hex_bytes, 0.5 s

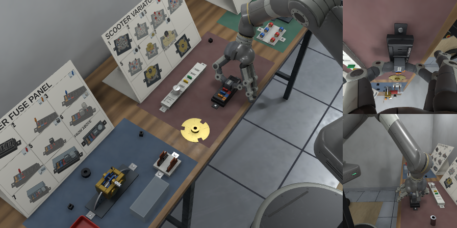R 223 1214 1030, -23 89 -39, 82 -5 -57, 23, tips 0 -25 157, 30 96 176, 0 21 159, -30 108 170. Camera 1253, 0 81 59, 100 0 0

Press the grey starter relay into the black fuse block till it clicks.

5F667D7188008007FFBF68007B580F80091775780087980380089A783
